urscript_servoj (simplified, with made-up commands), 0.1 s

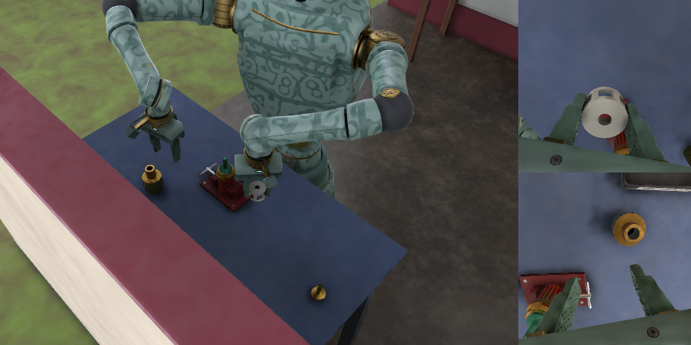R joints 118 37 -117 102 -102 87 -142, 488 -188 154, 0 -1 -100, -9 -100 1, 59. L joints 112 24 -110 96 -103 88 -104, 488 93 149, 0 -2 -100, 55 -83 2, 44. Torso joints 322. Base. Camera 1171 455 1099, -59 -31 -75, -47 88 1
right: servoj([2.0614, 0.6472, -2.0494, 1.7751, -1.7763, 1.5181, -2.4709])
right: rq_move(117)
left: servoj([1.9576, 0.4271, -1.9216, 1.6823, -1.8016, 1.5341, -1.8187])
left: rq_move(153)
set_torso([0.322])
set_base([0.000, 0.000, 0.0000])

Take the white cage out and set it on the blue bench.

right: servoj([2.0836, 0.5707, -1.9970, 1.8264, -1.7592, 1.5475, -2.3560])
right: rq_move(131)
left: servoj([1.8997, 0.4863, -1.9664, 1.6471, -1.8335, 1.4754, -1.8804])
left: rq_move(157)
set_base([0.000, 0.000, -0.0004])
